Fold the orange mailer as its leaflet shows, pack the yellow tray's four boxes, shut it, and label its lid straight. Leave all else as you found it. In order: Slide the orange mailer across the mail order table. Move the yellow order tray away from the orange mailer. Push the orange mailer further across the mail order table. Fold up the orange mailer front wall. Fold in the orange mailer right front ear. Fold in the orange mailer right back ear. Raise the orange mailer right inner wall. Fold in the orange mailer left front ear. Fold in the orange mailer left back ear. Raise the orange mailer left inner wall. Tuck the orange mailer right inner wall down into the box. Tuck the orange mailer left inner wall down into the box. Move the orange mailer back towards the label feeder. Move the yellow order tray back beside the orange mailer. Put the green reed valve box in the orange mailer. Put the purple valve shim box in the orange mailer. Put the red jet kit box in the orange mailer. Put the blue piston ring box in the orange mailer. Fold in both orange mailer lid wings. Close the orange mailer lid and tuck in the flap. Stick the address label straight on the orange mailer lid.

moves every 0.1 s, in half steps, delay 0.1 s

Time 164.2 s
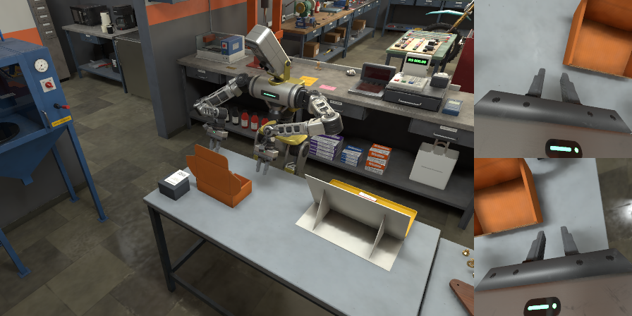C534 R463743618478594472421500562031e441710694 L527743568478594473422500562031e602669554

L516502509
R501502501
hold
hold
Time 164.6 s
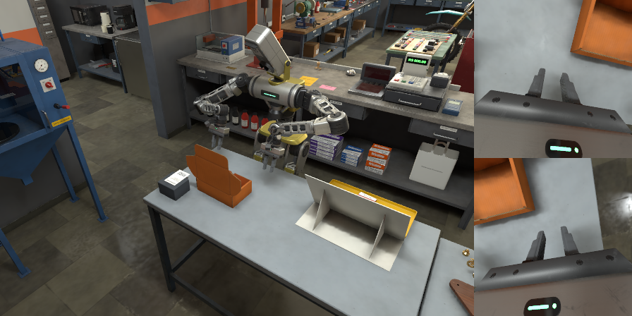C534 R465743626481595475421500562031e440709699 L534743571481595475422500562031e606669555

hold
R500500500 L500500500
R501500501 L503498500
hold
R501500501 L500500500
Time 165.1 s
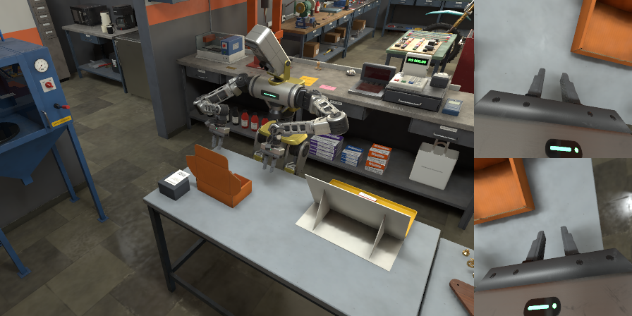C534 R465743626481595476421500562031e440709699 L534743571481595475422500562031e606668555

hold
hold
B499500499
B498500495
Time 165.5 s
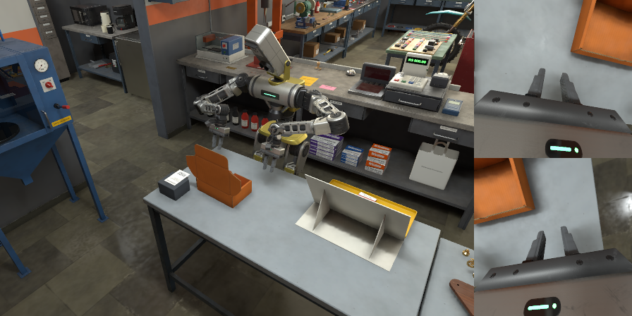C534 R466743626481595476421500562031e440709699 L534743571481595475422500562031e606668555

B496500488
B494500480
B492500472
B489500465
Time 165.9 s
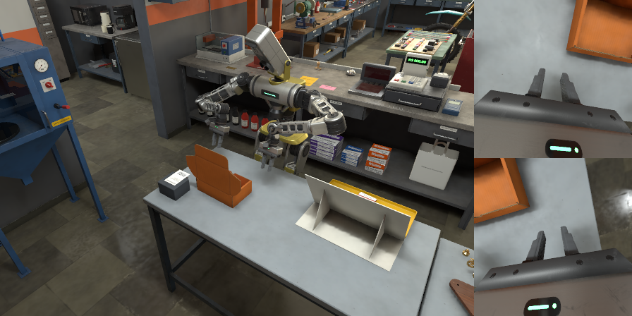C534 R465743630480595476424500564031e442709704 L532743574480595476424500565031e603668554

R499500501 L499500501 B487501459
R500498503500502500500 B486501453
B484501447
R500500500 B482501441
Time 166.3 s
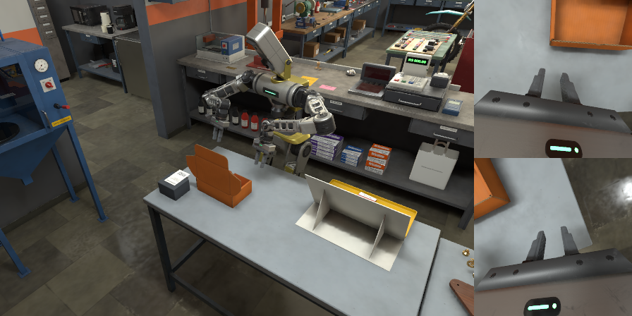C534 R464743649476595480434500575031e451709723 L522743583477595479434500575031e592668553

B481501436
B480501432
B478501428
B477502425
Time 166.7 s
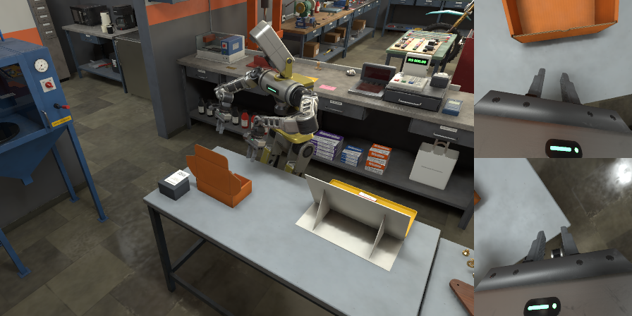C534 R467743671473595484448500586031e468709748 L512743596474595484448500585031e574668555

B476502422
R500500500 L500500500 B476502420
B476502419
B475502418
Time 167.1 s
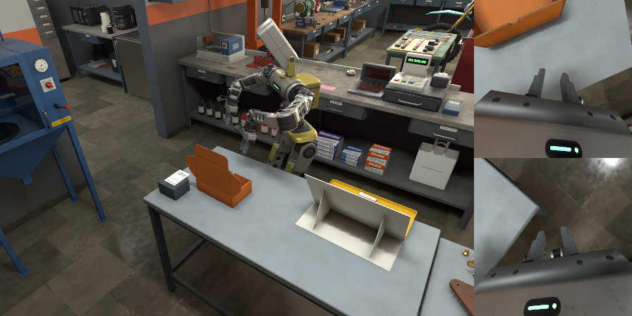C534 R477743700470595491470500595031e497709775 L503743617470595490470500595031e553668562

L500500500 B475501418
B475501419
B476502420
B477502422
